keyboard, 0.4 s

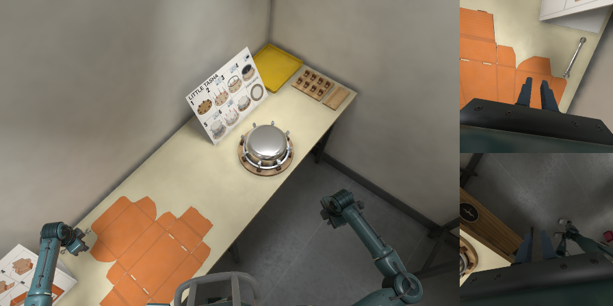R 306 1218 363, 0 100 0, 32 0 -95, 18. L -652 1219 273, 0 100 -1, -72 1 70, 18. Base. Camera 1381, -6 88 48, 100 6 0

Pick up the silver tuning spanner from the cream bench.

B -26 44 -2.9
